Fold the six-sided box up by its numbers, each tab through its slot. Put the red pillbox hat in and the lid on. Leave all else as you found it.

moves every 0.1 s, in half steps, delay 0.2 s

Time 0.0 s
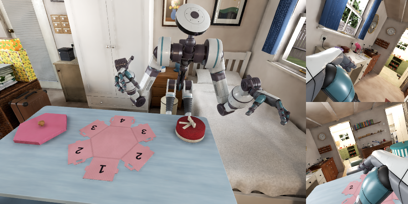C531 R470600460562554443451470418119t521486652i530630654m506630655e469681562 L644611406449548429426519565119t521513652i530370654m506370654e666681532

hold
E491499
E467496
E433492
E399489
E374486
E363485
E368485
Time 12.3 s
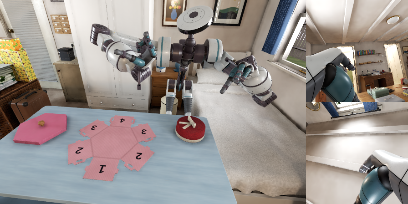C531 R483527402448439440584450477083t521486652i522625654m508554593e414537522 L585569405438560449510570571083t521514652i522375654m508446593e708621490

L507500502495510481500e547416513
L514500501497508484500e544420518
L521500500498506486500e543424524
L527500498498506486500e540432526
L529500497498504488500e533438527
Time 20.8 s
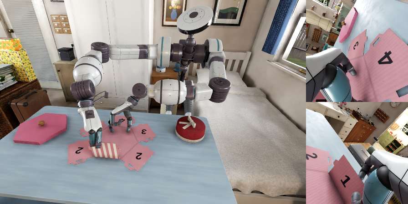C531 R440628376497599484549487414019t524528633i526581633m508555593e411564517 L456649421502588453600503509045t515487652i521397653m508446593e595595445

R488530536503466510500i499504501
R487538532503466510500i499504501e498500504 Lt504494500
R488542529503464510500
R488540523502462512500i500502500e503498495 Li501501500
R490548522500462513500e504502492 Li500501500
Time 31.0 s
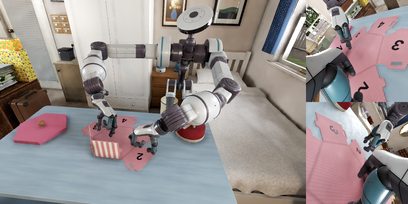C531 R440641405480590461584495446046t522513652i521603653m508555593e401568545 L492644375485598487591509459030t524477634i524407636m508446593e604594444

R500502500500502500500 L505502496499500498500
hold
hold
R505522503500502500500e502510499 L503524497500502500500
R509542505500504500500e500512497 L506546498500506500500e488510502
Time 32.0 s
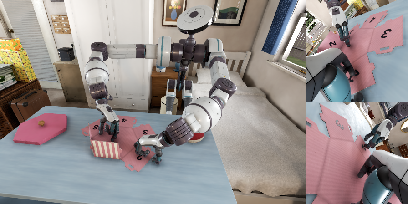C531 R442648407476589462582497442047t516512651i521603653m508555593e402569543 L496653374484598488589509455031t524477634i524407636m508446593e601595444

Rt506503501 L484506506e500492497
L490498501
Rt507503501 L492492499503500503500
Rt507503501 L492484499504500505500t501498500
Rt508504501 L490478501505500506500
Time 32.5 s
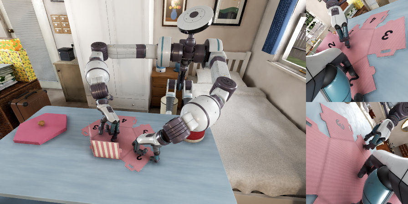C531 R442648406476589462582498442047t516511651i521603653m508555593e402569543 L493652376484598489589509455032t523479635i524407636m508446593e601593444

L488466502507500512500
Rt509504501 L488456505508500516500
Rt509505501 L482448510510500521500t501497498
Rt508505501i501501501 L476444515512500524500t501496498e516502494
Rt507506501 L465446521513500525500t501496498
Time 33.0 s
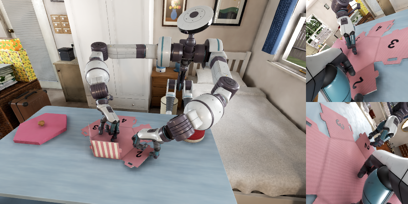C531 R442648406476589462582498442047t517511652i521603653m508555593e402569543 L492642377474596494587521456032t523479636i524407636m508446593e605593443

L458450525513500525500
Rt506507500 L455462527513500525500
Rt505507501i501501500 L452474530513502525500
L452484530512500521500t501500501
Rt504508501 L455486527509500514500
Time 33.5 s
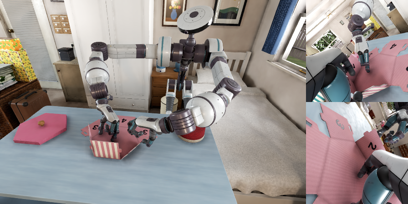C531 R441648406476589462582497442046t516512652i521603654m508555593e401569544 L482628384454589504581543459029t524475634i524407636m508446593e606596444

L461490522504500507500t500501501
Rt503508500 L466496518e491500502
L470502514e493498501
Rt503508500 L475504511t500501500e493498501
Rt503508500i501499500 L481508508
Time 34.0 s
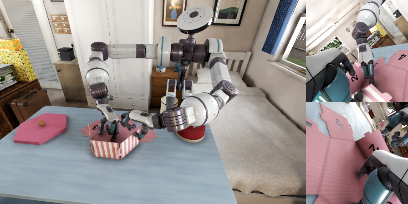C531 R441648406476589462581497442046t515513652i521604653m508555593e401569544 L473625391449586506578549461030t524477635i524407636m508446593e604599445

Rt504509500 L482508507
Ri502499500
hold
Rt505509500
Lt502498500
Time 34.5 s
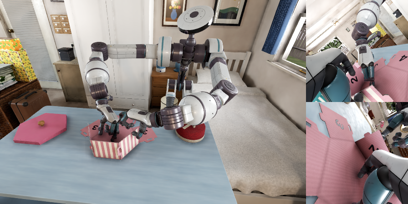C531 R441648406477589461582496442044t513514651i521602653m508555593e401569544 L472625392449586506578549461032t523478635i524407636m508446593e603598445

Ri502501501
L492506499t502497500
L501502492
L507484486
L510458487
Rt507508501 L523454496502492496500t500499500
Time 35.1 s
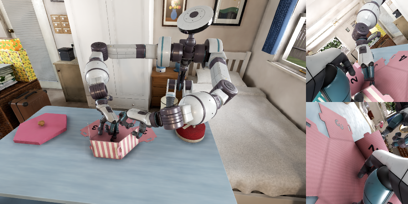C531 R441648406477589461582496443043t513515651i521603653m508555593e401569544 L472624392449586507578549460031t525477635i524407636m508446593e603598445

Rt507507501 L544482515505478488500t499501500e601484486
L563518538507464481500e643482484
Ri502499500 L570542559510458478500e654472491
Rt507506500 L563554572510458478500e636454498
L552564574509460479500e608436501
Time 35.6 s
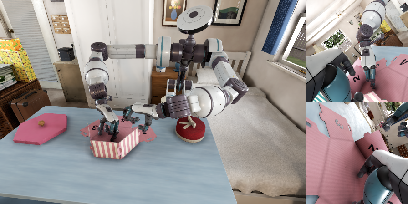C531 R441648406477589461582496443043t513516652i521603653m508555593e401569544 L483620396457590501588542476030t524477635i524407636m508446593e627592442

L542562569509462479500
L536562561509462479500
Rt508506501i502499501 L529558554509462479500e521432500
L523558549510462478500e506474501
Rt508505501 L517558543512458477500e490496498
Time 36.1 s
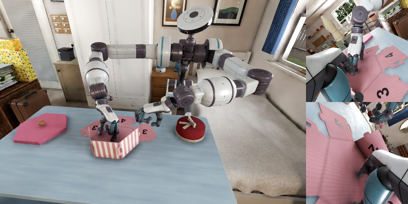C531 R441648406477589461582496443043t513516651i521604653m508555593e401569544 L496635414475597495596525512030t524477635i524407636m508446593e645573442

L513548531510460478500
L504528515504476486500
hold
L497504497500498497500
Rt509504500
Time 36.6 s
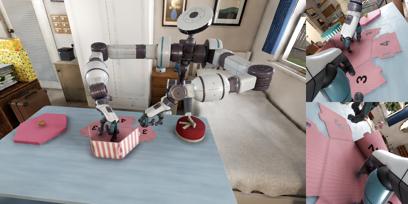C531 R441648406477589461582495443043t513516651i522604653m508555593e401570544 L501645423491600497592509539030t524477635i524407636m508446593e643573441

Ri502499500
R499528498503500497500
hold
L498504494
L496506493
hold
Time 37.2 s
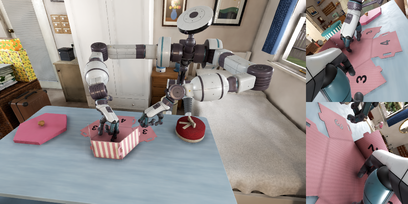C531 R441648406478589460582495443043t513515651i522603653m508555593e401570544 L501645423492600497591508540030t524477635i524407636m508446593e642573441

Rt509504501
Ri501498501
Rt510504501
hold
L497510497
L494522499500498500500
L493534501500496500500
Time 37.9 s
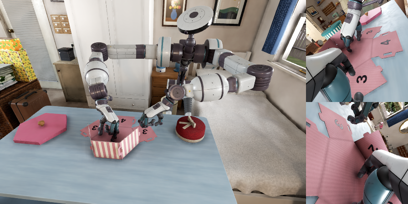C531 R441648406478589460582495443043t513515651i522603653m508555593e401570544 L500645422492600497591508540030t524477635i524407636m508446593e642573441

Ri501499500 L494536502
L496534501500496500500
Rt511505501 L497532500e498516501
L493528495e493512501
L487516490e486504499
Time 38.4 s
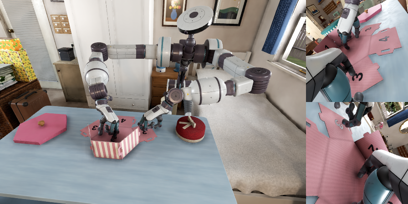C531 R441648406478589460582495443043t513515651i521603653m508555593e401570544 L500652423492600496590509542030t524477635i524407636m508446593e641579441

L481512487e482504497
L481512487e482502497
Ri501499501 L485508489e489504499
Rt511505502 L488502492500500503500t499500501e497502500
L488494492499500506500e503502500
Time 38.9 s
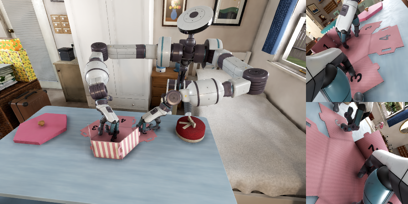C531 R441648406477589460582496443043t513515651i521603653m508555593e401570544 L497653422493600497590508543031t524478635i524407636m508446593e637578441

Rt512505501 L489486493498500507500t499498499e508502501
R497528500i502501500 L489474493495500509500t500497498
L489462493493502514500t500496498
L484450493493502519500t501495497
L477442488491500523500
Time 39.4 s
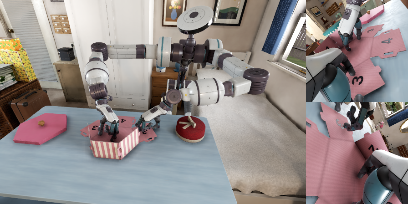C531 R441648406477589461582496443043t513515652i521603653m508555593e401570544 L496649421488599494590514542034t523480637i524407636m508446593e640578441

Ri502501500 L467442486489500525500t501494497e514520504
Rt511505501 L456448482488500526500e503526503
L450454477488500526500t501496499
L447468474488500526500t502498500
L446480472489500525500
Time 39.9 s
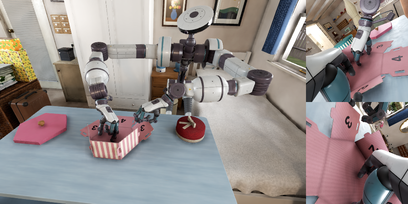C531 R441648406477589461582496443043t513515652i521603653m508555593e401569544 L490633418469594486585534540029t523475633i524407636m508446593e643582442

L450484474493500519500t501500501
L454486476495500512500t501501501
Rt510503500 L459490477t500501501
L463496481t500501501
L470500483t499501501e473492496
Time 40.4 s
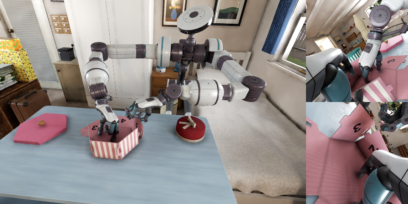C531 R441648406477589461582496443043t513516652i521604653m508555593e401569544 L477627413455587480579549537028t525475634i524407636m508446593e636591442

Ri502500500 L476504486
Rt510504501 L483504489t499501500
L485506489
Ri502500501
hold
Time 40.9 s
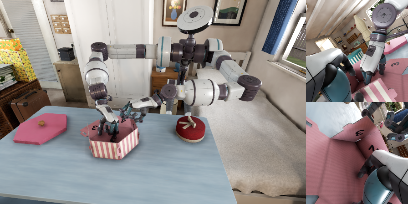C531 R441648406477589461582496443044t513514651i521603653m508555593e401569544 L472626410455587479579549537032t524479635i524407636m508446593e632589441

hold
R501518502t510503498i501497494 L500502500t501500504i499497505
R501508502t510505492i502493489 L509494505t500505511i498494511
R501486502t511508485i501495492 L514472507t497508515i497491515
R498466504i501496492 L511446504502500499500t496506512
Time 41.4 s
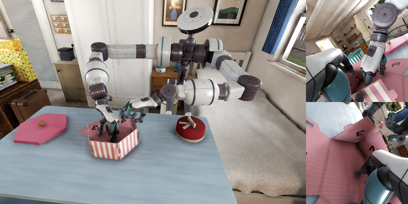C531 R441648406477589461582496443040t515516648i523598647m508555593e401569544 L472625410455587479579549537036t524480640i523403642m508446593e632589441

R484464518500504497500t503503492i501497493 L491430489503498487500t498505506e474398491
R464482538501510494500t500506500i501492496m500500498 L464440473505498472500t500501502e428358492
R438500557504516492500t500500499i500500499m500500499 L436472452505498459500
R420504564504520492500t500502500i500498500 L420514439508496454500
R417504559504520492500t501505498i501495498m500500496 L427556438508496457500
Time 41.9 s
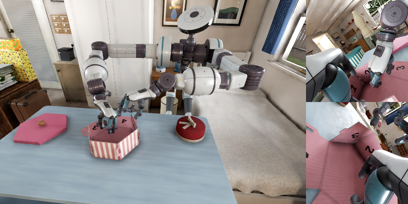C531 R435643413478591464578494438027t523525637i524591638m508555592e400569553 L468613405469593482585535539046t521487652i521397653m508446593e621565440

R420502551504518492500t500498499i500501498m500500501 L446584448506496464500e372544518
R425502542505516493500t500497499 L474606462502496472500e411596515
R429502533503516495500 L494612477502496477500e443594513
R438502526502512496500 L507596489500498484500e471558509
R451504523503508497500 L512572498499500490500e487532503
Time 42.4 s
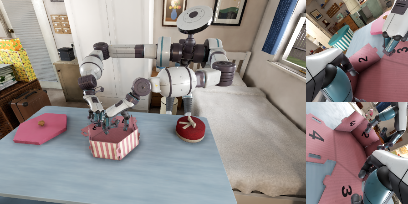C531 R415644425479593470567491426030t524523635i524593636m508554593e399573569 L458634394499599487590507542046t521487652i521397653m508446593e592574444

R472502513502504499500 L508540501
hold
hold
hold
hold
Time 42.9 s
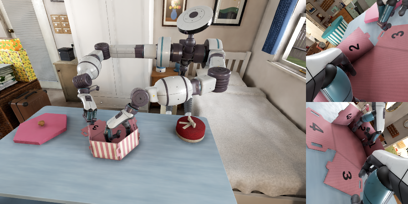C531 R408644428479594471564491424030t524523635i524593636m508555593e399574572 L459643394503599487591503542046t521487652i521397653m508446593e591578445

hold
L501500502
R501498502 L503498503
R503496503 L503498503
hold
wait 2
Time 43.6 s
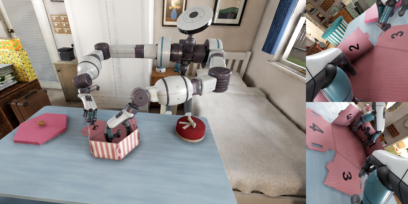C531 R409644429479594471564491424030t524523635i524593636m508555593e399574573 L460643395503599487591503542046t521487652i521397653m508446593e592578444

R501514502500504500500 L500514497500502500500
R504528502 L499526496500504500500
R505534503500506500500 L499534496500504500500
R504532502 L496530495500504500500
R503528503500504500500 L499532498e495530504
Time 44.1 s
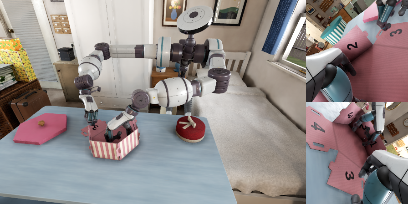C531 R409648429479594472562491422030t524523635i524593636m508555593e399574573 L460647394503599487591503540046t521487652i521397653m508446593e591581445

R503526500 L500530500t499500500e495540504
R508518494 L502532499t499499500e500536503
R513512487 Le504528502
R514512483t502499501
R511510485
